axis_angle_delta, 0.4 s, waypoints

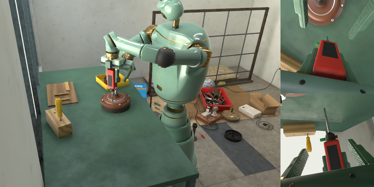R 473 39 224, 70 46 -55, -55 83 -1, 89. L 516 79 245, 1 1 -100, -56 83 0, 42. Base. Camera 1026 1250 842, -45 -76 -47, -87 49 4

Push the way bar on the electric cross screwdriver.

right position: 1.2 2.0 -1.5; rotation: 0.70 0.30 -0.65 0.4
left position: 0.0 0.0 0.1; gripper: 3.2
base: 0.0 0.0 0.0
